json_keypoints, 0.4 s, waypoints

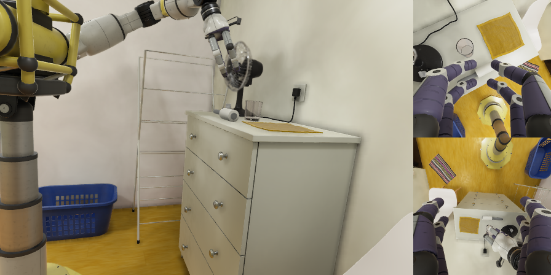R 552 -99 1428, 0 0 -100, -31 95 0, 202, tips 29 -117 235, 29 116 235, -29 116 235, -29 -116 235. L 833 77 1174, 38 -18 -91, -27 -96 7, 36, tips 29 35 233, 29 -27 232, -29 -27 232, -29 27 232. Camera 595 -1081 1067, 13 98 -17, 99 -12 8
{"right": {"points": [551.5, -98.3, 1547.5, 585.6, -204.1, 1427.8, 517.5, 6.9, 1427.3], "thumb": [29.5, -116.6, 234.6], "index": [29.5, 116.4, 234.7], "middle": [-29.5, 116.4, 234.7], "ring": [-29.5, -116.4, 234.7]}, "left": {"points": [786.7, 97.7, 1282.7, 825.1, 49.7, 1176.0, 840.5, 103.5, 1172.0], "thumb": [29.5, 34.9, 233.0], "index": [29.5, -26.9, 232.5], "middle": [-29.5, -27.1, 232.4], "ring": [-29.5, 26.8, 232.5]}}

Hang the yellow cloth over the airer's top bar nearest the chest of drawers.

{"right": {"points": [551.9, -98.3, 1547.8, 586.0, -203.7, 1427.8, 517.9, 7.3, 1427.9], "index": [29.5, 116.3, 234.7], "middle": [-29.5, 116.3, 234.7], "ring": [-29.5, -116.3, 234.7]}, "left": {"points": [901.4, 56.0, 1209.1, 945.0, -5.9, 1110.3, 973.1, 53.5, 1107.4], "thumb": [29.5, 35.8, 234.0], "index": [29.5, -35.9, 234.5], "middle": [-29.5, -36.1, 234.4], "ring": [-29.5, 35.8, 234.5]}}
